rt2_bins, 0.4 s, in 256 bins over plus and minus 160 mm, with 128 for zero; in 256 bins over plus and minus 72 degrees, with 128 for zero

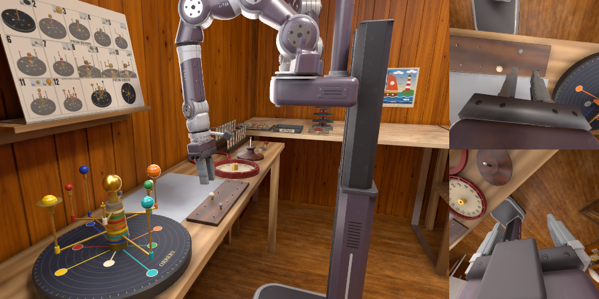R 177 -446 297, 0 0 -100, -47 -88 0, 94. L 306 263 117, -16 2 -99, 9 100 0, 30. Base. Camera -37 1040 426, 33 -91 -24, -94 -34 0

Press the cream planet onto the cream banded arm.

0 128 128 128 128 128 128 0 135 92 100 128 130 100 174 128 128 128
